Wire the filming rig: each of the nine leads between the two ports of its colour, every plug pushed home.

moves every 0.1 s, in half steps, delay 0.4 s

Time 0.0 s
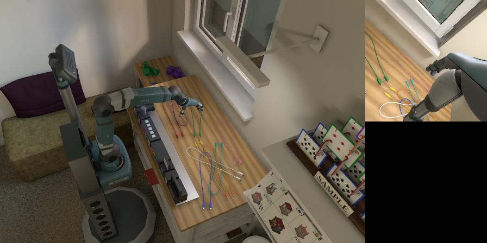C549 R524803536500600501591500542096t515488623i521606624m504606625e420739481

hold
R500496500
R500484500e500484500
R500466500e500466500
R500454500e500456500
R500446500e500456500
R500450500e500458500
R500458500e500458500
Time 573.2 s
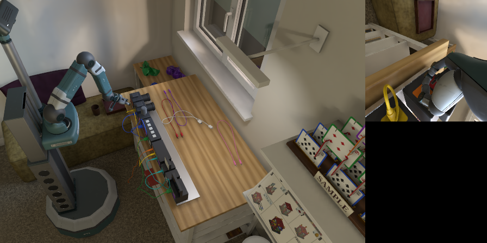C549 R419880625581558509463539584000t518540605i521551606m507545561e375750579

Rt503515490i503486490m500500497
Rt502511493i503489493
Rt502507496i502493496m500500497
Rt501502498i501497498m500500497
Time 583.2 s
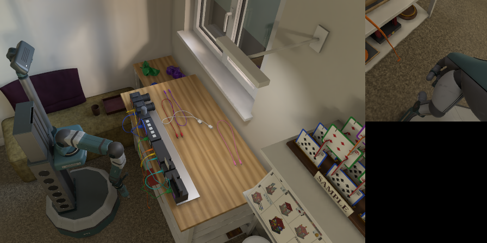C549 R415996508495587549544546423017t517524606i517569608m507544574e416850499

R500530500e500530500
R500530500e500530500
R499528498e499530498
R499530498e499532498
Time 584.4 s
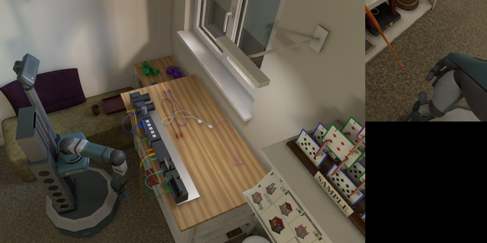C549 R414999508495587549544546423017t517524606i517569608m507544574e416871498

R500532500e500532500
R500532500e500532500
R500532500e500532500
R500530500e499530498
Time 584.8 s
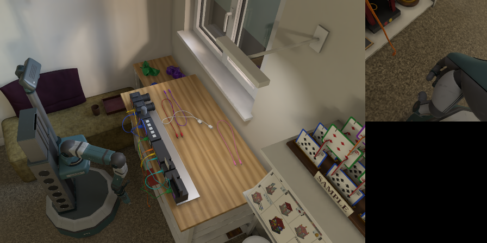C549 R414999508495587549544546423017t517524606i517569608m507544574e416878499

R500530500e500530500
R500528500e498530501
R500522500e498522501
R500514500
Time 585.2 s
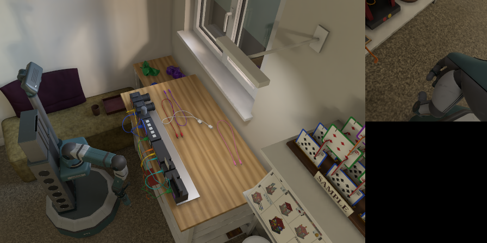C549 R415999508495587549544546423017t517524606i517569608m507544574e416885499

R500508500e500508500
hold
hold
R500500500
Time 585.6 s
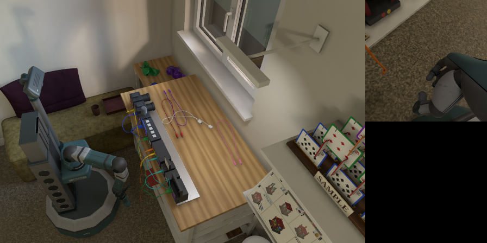C549 R415999508495587549545546423017t517524606i517569608m507544574e416891499

hold
hold
hold
hold
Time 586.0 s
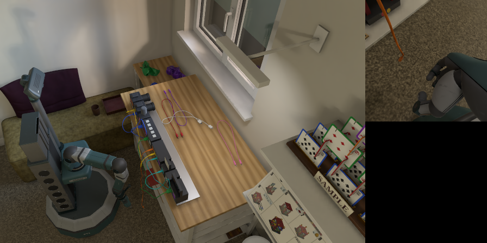C549 R415999508495587549545546423017t517524606i517569608m507544574e416892499

hold
hold
hold
hold
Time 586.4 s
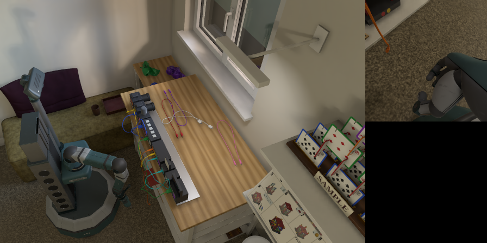C549 R415999508495587549545546423017t517524606i517569608m507544574e416892499

hold
hold
hold
hold
